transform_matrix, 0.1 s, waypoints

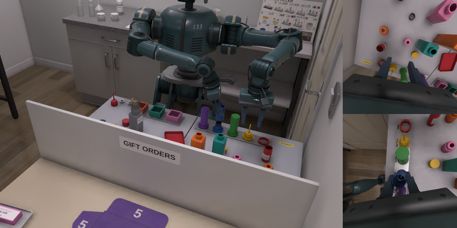R 397 225 107, -5 37 -93, 99 13 0, 31. L 540 341 172, 0 0 -100, 2 -100 0, 45. Base. Camera 1479 262 795, -81 -18 -56, -24 97 3
right matrix: -0.117 0.992 -0.048 0.397 0.919 0.126 0.374 0.225 0.377 -0.001 -0.926 0.107; gripper: 0.031
left matrix: 1.000 0.018 0.002 0.540 0.018 -1.000 0.003 0.341 0.002 -0.003 -1.000 0.172; gripper: 0.045
base: 0.000 0.000 0.000

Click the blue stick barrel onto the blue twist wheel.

right matrix: -0.116 0.992 -0.048 0.397 0.919 0.126 0.374 0.225 0.377 -0.001 -0.926 0.092; gripper: 0.021
left matrix: 1.000 0.019 0.001 0.540 0.019 -1.000 0.002 0.342 0.001 -0.002 -1.000 0.173
